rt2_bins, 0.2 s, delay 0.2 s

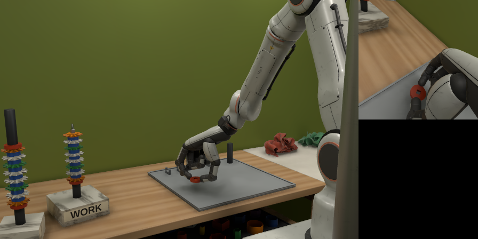R 576 74 40, -11 18 -98, 86 51 0, 16, tips 24 40 154, 24 92 156, 9 61 92, -14 58 82, -30 58 74. Base. Camera -384 588 448, 89 -42 -19, -43 -90 -1

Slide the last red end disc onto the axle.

0 129 132 129 128 128 128 251 128 128 128 128 129 128 128 128 130 128 128 130 128 128 130 128 128 128
